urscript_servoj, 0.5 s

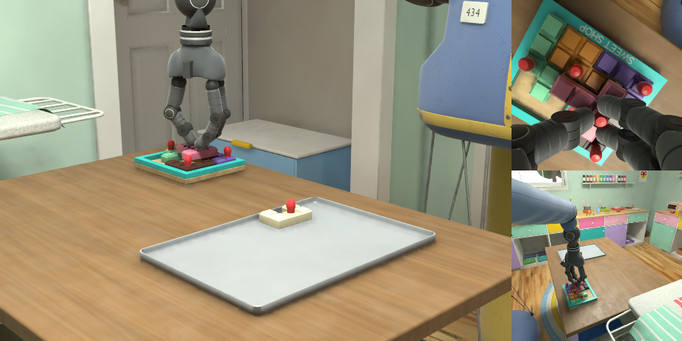R joints 122 55 -125 126 -75 9 34, 609 -347 71, 0 -2 -100, -53 85 -2, 1, tips 0 -14 176, 15 10 178, -15 10 178. Torso joints 551. Camera 1444 832 408, -62 -74 -27, -77 64 -1
servoj([2.1312, 0.9632, -2.1752, 2.1927, -1.3105, 0.1615, 0.5945])
rq_move(254)
set_thumb([0.000, -0.014, 0.176])
set_index([0.015, 0.010, 0.178])
set_middle([-0.015, 0.010, 0.178])
set_torso([0.551])

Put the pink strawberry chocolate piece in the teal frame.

servoj([2.1215, 0.9610, -2.1758, 2.1910, -1.3054, 0.1532, 0.5957])
rq_move(255)
set_thumb([0.000, -0.011, 0.175])
set_index([0.015, 0.007, 0.177])
set_middle([-0.015, 0.008, 0.177])
